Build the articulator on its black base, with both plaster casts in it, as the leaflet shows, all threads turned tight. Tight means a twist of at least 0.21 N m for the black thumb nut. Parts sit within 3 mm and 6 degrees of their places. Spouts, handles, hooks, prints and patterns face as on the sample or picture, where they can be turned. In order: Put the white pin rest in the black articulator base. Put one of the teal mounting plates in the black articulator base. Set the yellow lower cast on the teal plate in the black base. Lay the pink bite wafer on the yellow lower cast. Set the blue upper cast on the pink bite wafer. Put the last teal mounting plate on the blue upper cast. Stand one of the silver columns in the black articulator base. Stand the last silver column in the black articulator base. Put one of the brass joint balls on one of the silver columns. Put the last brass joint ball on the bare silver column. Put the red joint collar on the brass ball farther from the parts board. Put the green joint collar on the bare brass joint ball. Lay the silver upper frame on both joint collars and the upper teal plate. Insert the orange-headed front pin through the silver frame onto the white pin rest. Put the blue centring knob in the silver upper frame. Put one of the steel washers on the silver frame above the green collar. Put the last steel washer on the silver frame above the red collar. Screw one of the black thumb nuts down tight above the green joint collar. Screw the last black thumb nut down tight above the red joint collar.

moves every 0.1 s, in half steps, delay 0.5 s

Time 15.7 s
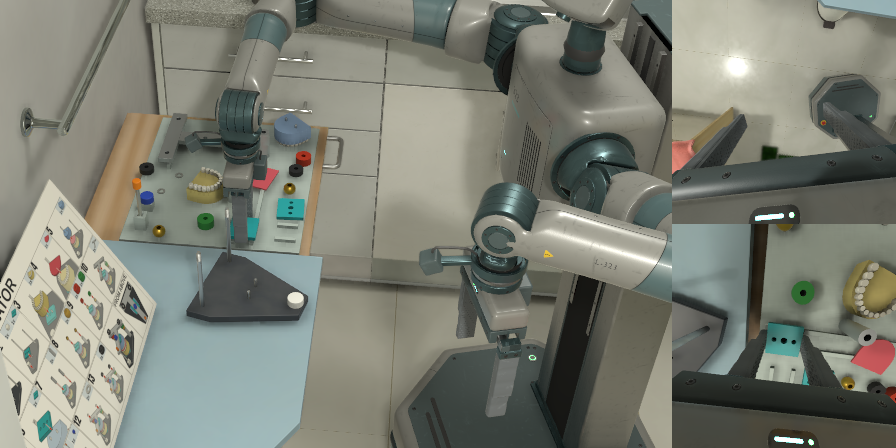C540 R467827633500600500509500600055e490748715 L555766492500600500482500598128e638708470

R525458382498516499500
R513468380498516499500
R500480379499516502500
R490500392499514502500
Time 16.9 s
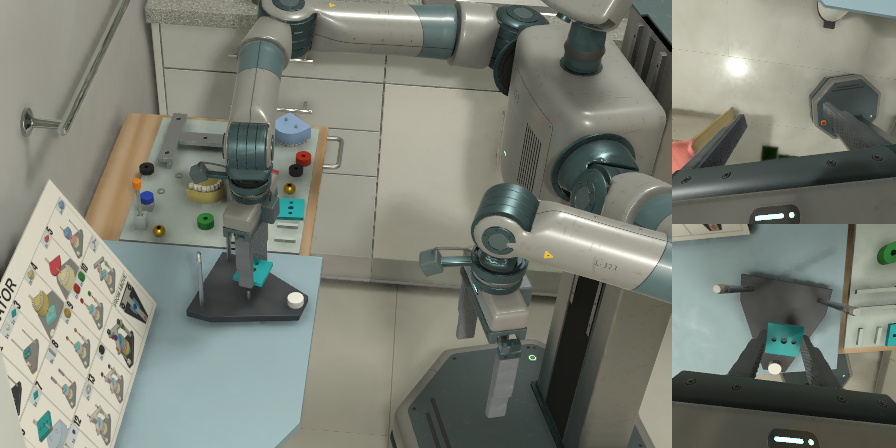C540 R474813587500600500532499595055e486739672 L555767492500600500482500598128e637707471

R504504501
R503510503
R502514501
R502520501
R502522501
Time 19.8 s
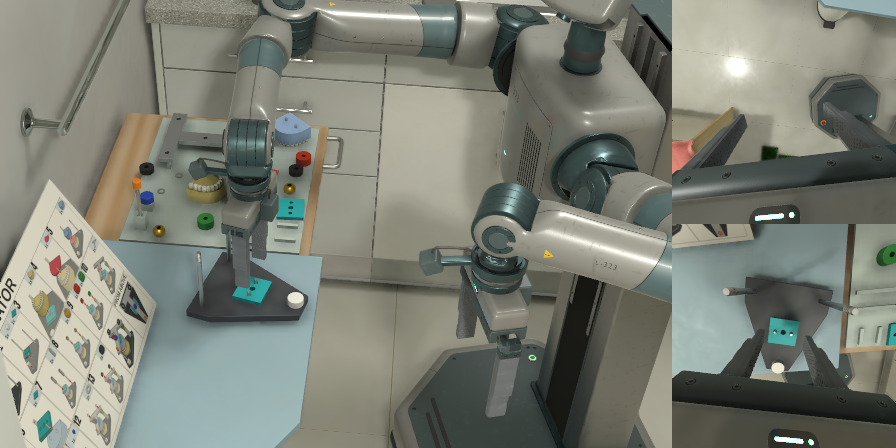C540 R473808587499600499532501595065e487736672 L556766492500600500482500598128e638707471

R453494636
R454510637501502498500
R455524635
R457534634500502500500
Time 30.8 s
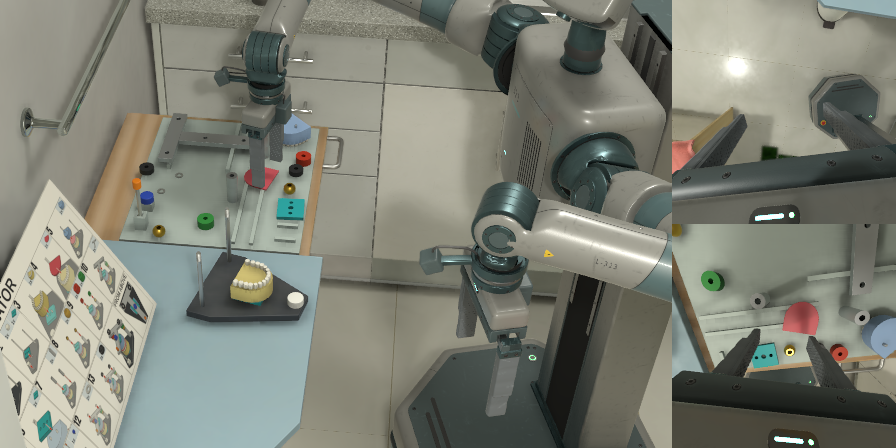C540 R477819666500600499535501594078e505742745 L556766492500600500482500598128e638708470

hold
hold
hold
R502508501
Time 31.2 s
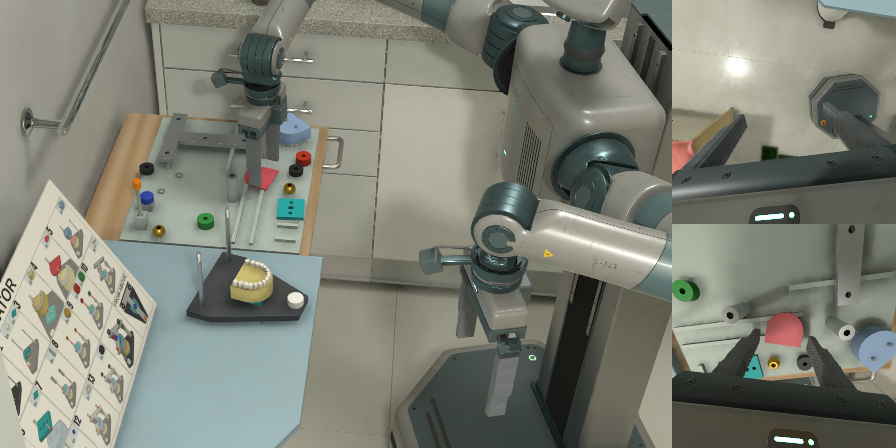C540 R475824673500600500536500593078e508746750 L555766492500600500482500598128e637708470

R502518501
R502524501
R502522501
R500514503
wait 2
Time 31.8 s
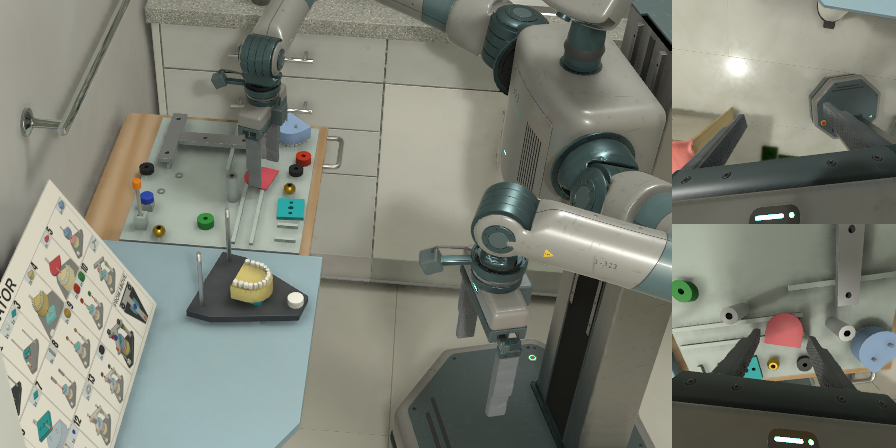C540 R475825673500600500536500593078e508746750 L556766492500600500482500598128e637708470

R502500501
R502500501499502502460
R502500501499502502460
R502500501500500500460
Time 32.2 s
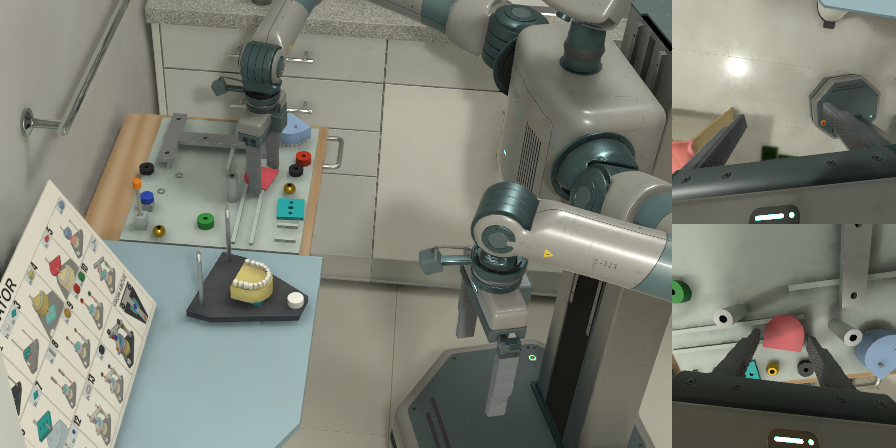C540 R475828673500600500536500593078e508748750 L555766492500600500482500598128e637708470

R502500501500500500490
R502500501500500500490
R502500501500500500490
hold
hold
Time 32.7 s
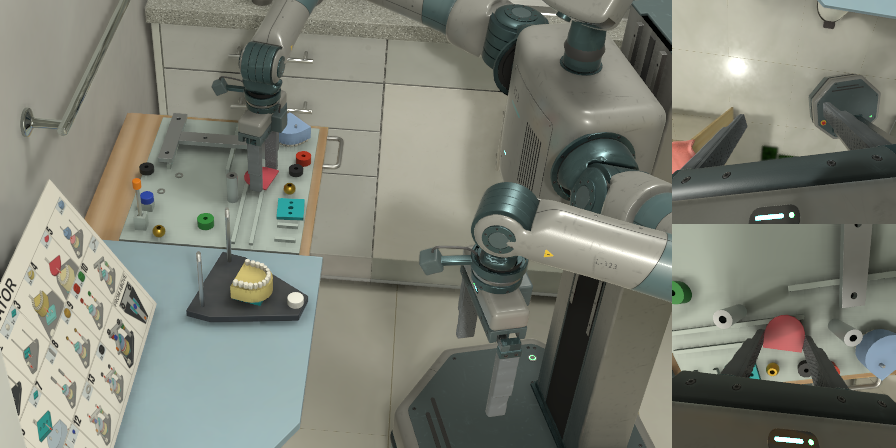C540 R475828673500600500536500593065e508748750 L556766492500600500482500598128e637708470

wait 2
R504480495
R506462487500506500500
R509446468500530500500
R513444451500556500500
R516450435500576500500
R517458428500582500500e465470446
R515464424500584500500
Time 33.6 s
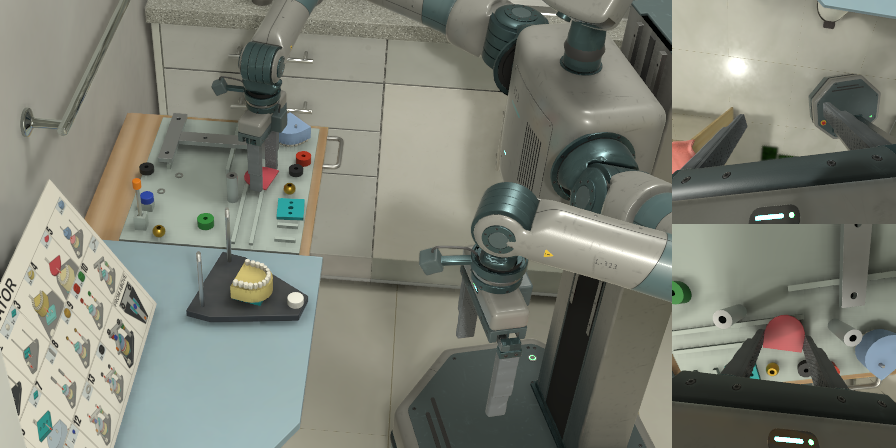C540 R475828673500600500536500593065e508748750 L556766492500600500482500598128e637708470

R514468422500586500500
R512472421500586500500
R509474421497586500500
R508476420497584500500e469478429
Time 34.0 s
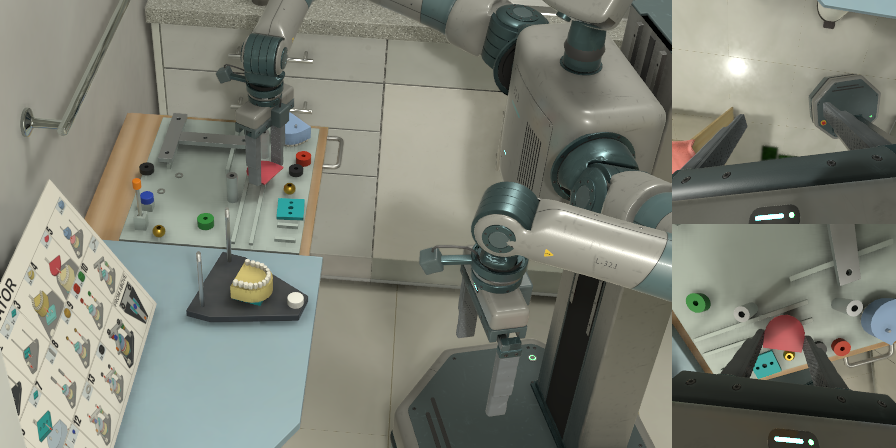C540 R476819666500600500559500581065e505744746 L556766492500600500482500598128e637708470

R506478419497586500500e470478424
R504480419499586502500e471476420
R502482418499586502500e474478420
R501482419500584500500
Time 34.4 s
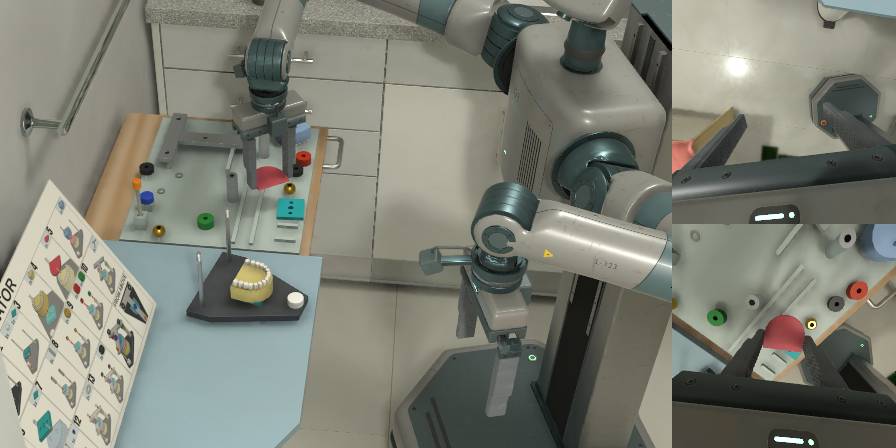C540 R479814653500600501590499543065e499739735 L556766492500600500482500598128e637708470

R501484419500584500500
R496484418500586500500
R496486418499586502500
R494488418499586502500
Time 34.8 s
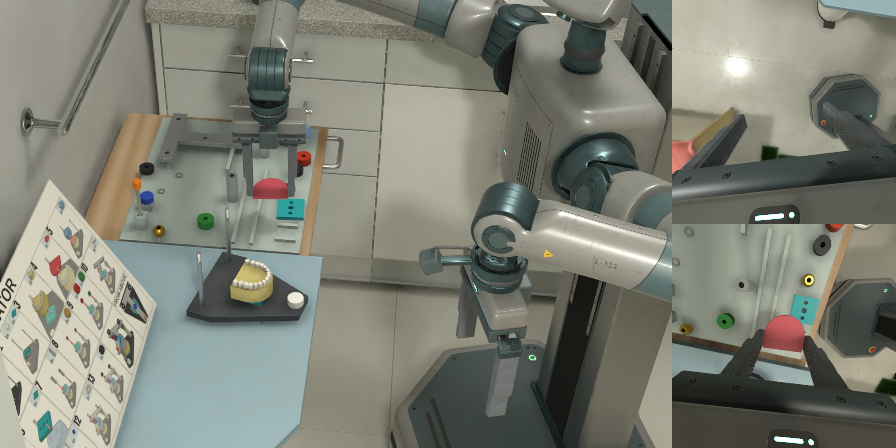C540 R480810638500600500600500494065e493736722 L556766492500600500482500598128e637708470

R492490417499584502500
R489492417499584502500
R489494417499586502500e496484412
R485494419499586502500
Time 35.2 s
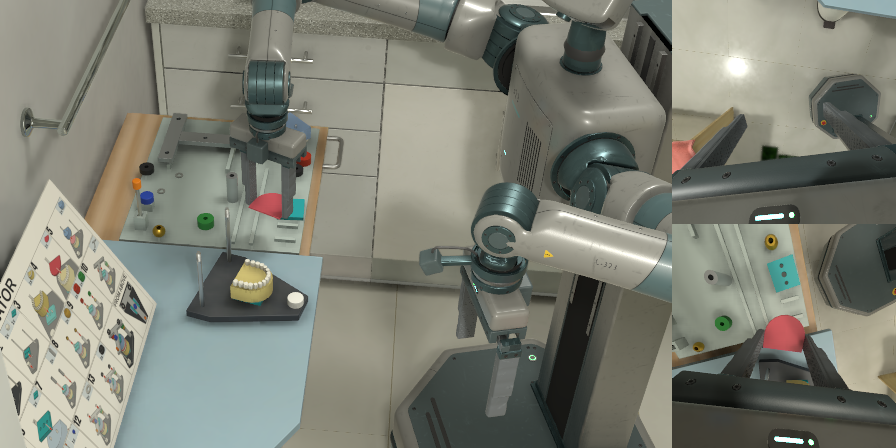C540 R479808624500600500585500447065e490732708 L556766492500600500482500598128e638708470

R484496420499586502500
R481500421499584502500
R480506425499580502500
R483514440499564502500
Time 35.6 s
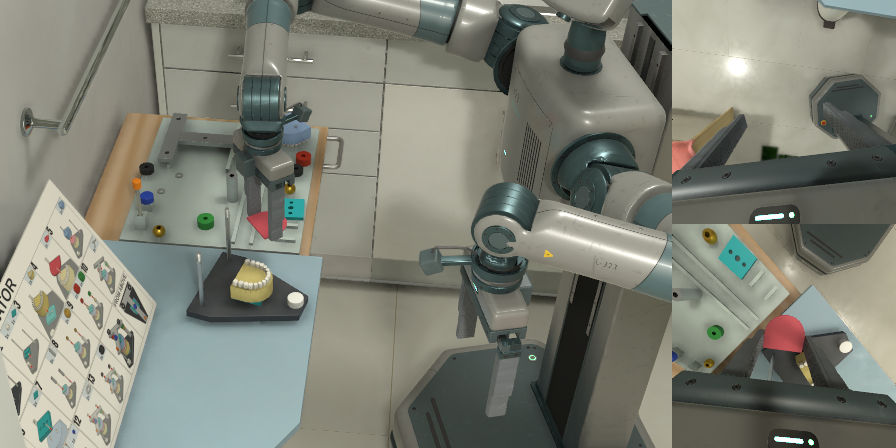C540 R478806610500600500548500412065e488730694 L556766492500600500482500598128e638707471

R487516460499544502500
R494512479497524500500
hold
hold
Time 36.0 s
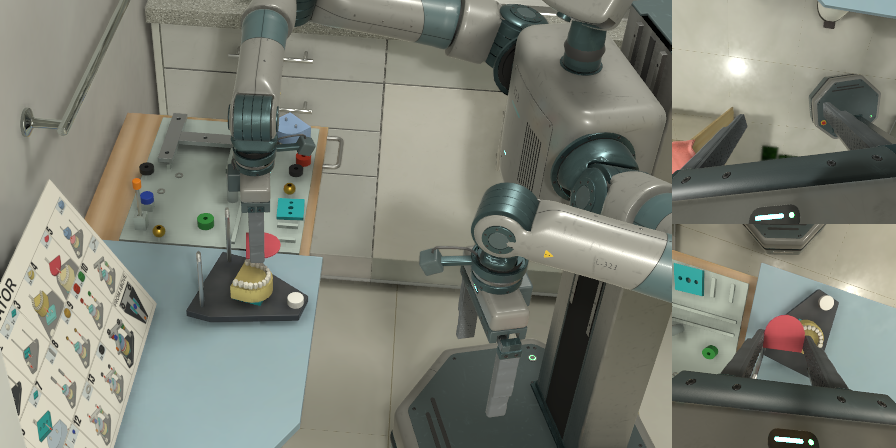C540 R475806596500600500499500400065e488728679 L556766492500600500482500598128e638707471

R502498501500500500500
hold
hold
R502502504
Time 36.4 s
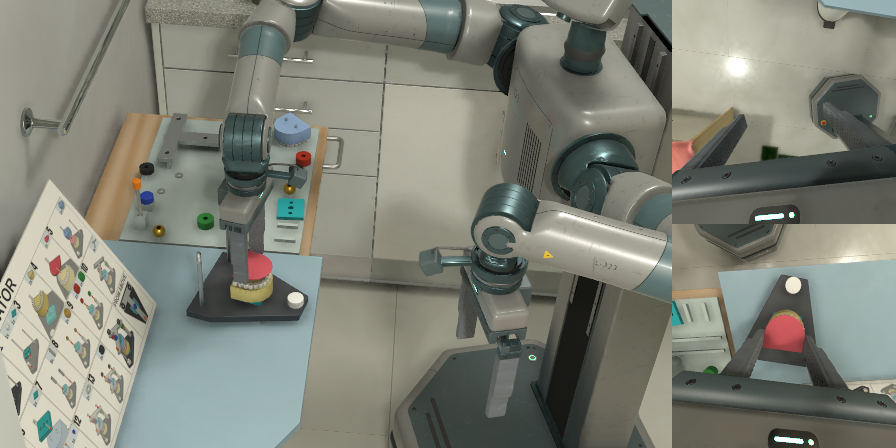C540 R472808587500600500469500405065e488729670 L556767492500600500482500598128e637707471

R502506504
R502512504
R500514503
hold
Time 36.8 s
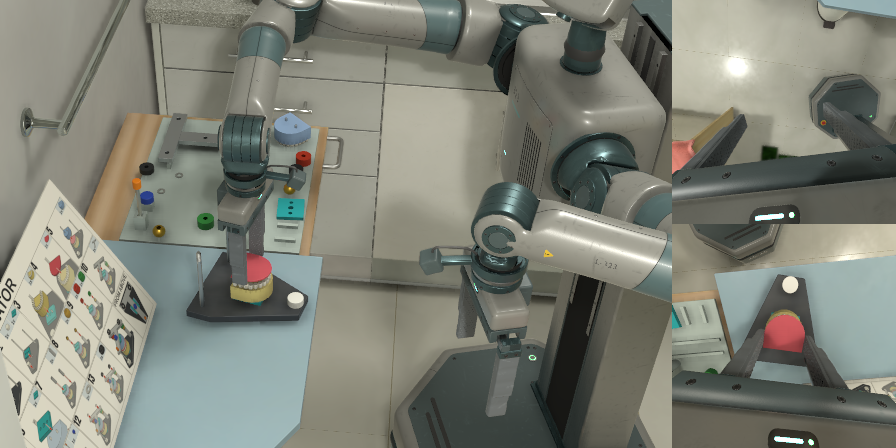C540 R472809586500600499468499405065e488729670 L556766492500600500482500598128e638707471

hold
hold
hold
R502498501500500500510
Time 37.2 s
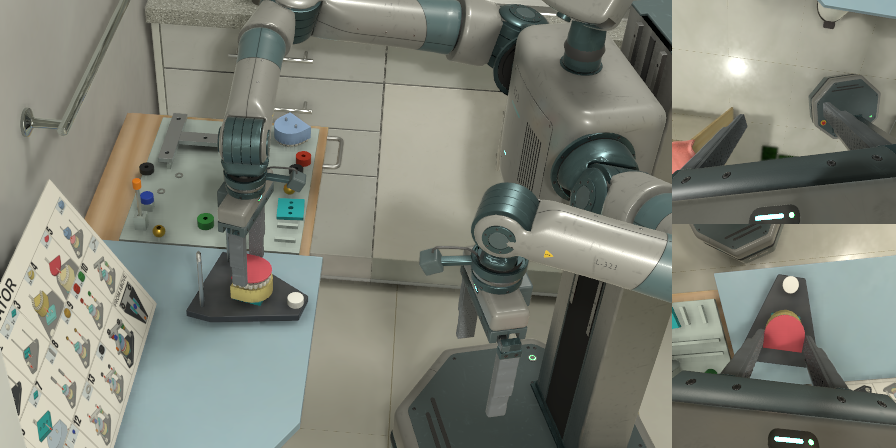C540 R472810587500600500468500405065e488730670 L556766492500600500482500598128e638707471

hold
hold
hold
hold
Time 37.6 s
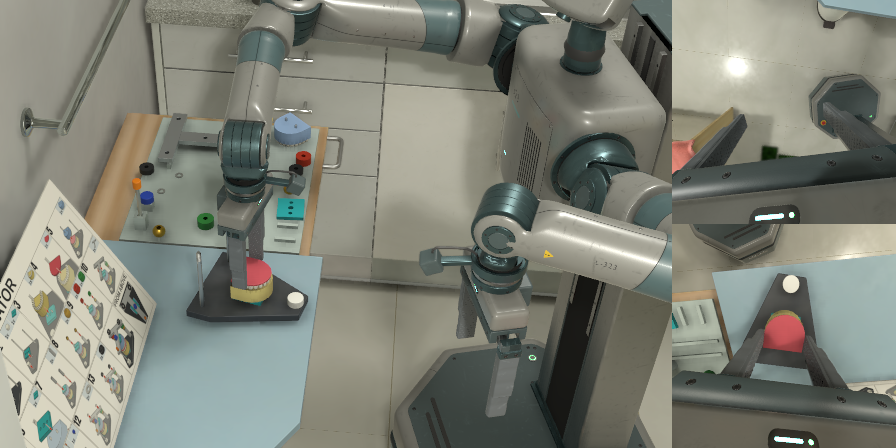C540 R472811587500600500468500405065e488731670 L556766492500600500482500598128e638707471

hold
R504474514
R505450528500498500500
R511442564500490500500
R515456600500480500500
R518474626500472500500
